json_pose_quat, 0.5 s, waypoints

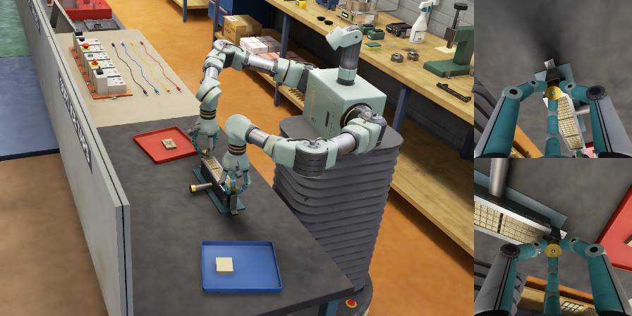R 504 -124 89, -1 0 -100, -2 -100 0, 21, tips 0 -19 146, 17 10 145, -16 9 145. L 491 138 89, 0 0 -100, 97 25 0, 22, tips 0 19 146, 16 -9 146, -16 -10 146. Base. Camera 1085 1528 1109, -34 -79 -51, -93 35 7
{"right": {"position": [0.504, -0.124, 0.089], "rotation": [0.001, 1.000, -0.010, -0.003], "gripper": 0.021, "thumb": [0.000, -0.019, 0.146], "index": [0.017, 0.010, 0.145], "middle": [-0.016, 0.009, 0.145]}, "left": {"position": [0.491, 0.138, 0.089], "rotation": [0.002, 0.612, 0.791, 0.001], "gripper": 0.022, "thumb": [0.000, 0.019, 0.146], "index": [0.016, -0.009, 0.146], "middle": [-0.016, -0.010, 0.146]}, "base": [0.000, 0.000, 0.000]}

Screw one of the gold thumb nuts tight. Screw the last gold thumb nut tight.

{"right": {"position": [0.505, -0.124, 0.090], "rotation": [0.000, 0.828, -0.561, 0.000], "gripper": 0.007, "thumb": [0.000, -0.005, 0.140], "index": [0.003, 0.003, 0.137], "middle": [0.000, 0.000, 0.136]}, "left": {"position": [0.490, 0.139, 0.091], "rotation": [0.001, 0.956, 0.295, -0.001], "gripper": 0.007, "thumb": [0.000, 0.011, 0.142], "index": [0.005, -0.003, 0.140], "middle": [-0.005, -0.003, 0.140]}}
